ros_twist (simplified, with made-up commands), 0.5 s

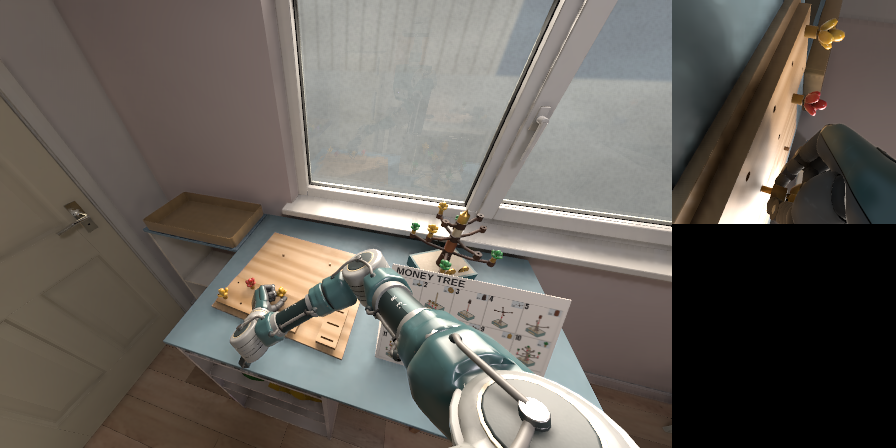R 580 -93 948, 31 -79 -54, 93 36 0, 3, tips 14 33 124, 16 58 125, 7 44 65, -10 42 57, -21 41 52. Base. Head -30 40. Camera 128 -45 1616, 66 -38 -64, -50 -87 0

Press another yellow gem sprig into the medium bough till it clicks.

twist: {linear: {x: 0.002, y: -0.003, z: 0.003}, angular: {x: 0.01, y: -0.05, z: 0.00}}
gripper: {position: 0.000}
thumb: {thumb_x: 0.002, thumb_y: 0.013, thumb_z: -0.006}
index: {index_x: 0.003, index_y: -0.010, index_z: -0.005}
middle: {middle_x: 0.000, middle_y: 0.002, middle_z: -0.002}
ring: {ring_x: 0.000, ring_y: 0.002, ring_z: -0.002}
little: {little_x: -0.001, little_y: 0.002, little_z: -0.002}
cmd_vel: {linear: {x: 0.000, y: 0.000}, angular: {z: 0.000}}
head: {pan: 0.00, tilt: 0.00}
